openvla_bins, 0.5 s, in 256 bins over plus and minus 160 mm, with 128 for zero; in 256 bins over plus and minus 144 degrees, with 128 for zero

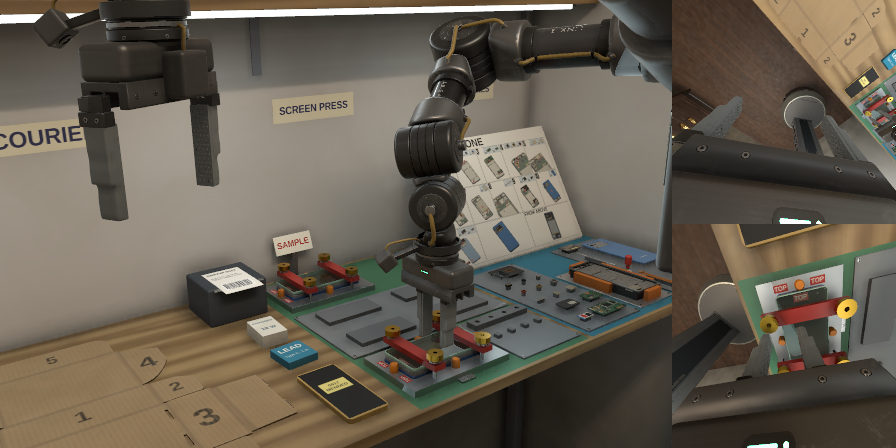R 154 168 1034, 3 96 29, -56 -22 79, 36. L -147 -32 575, 3 96 29, 44 -27 85, 110. Base. Camera 1391, -3 -96 -29

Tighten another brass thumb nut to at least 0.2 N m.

126 146 118 126 76 112 85 128 128 128 128 128 128 255 128 128 128
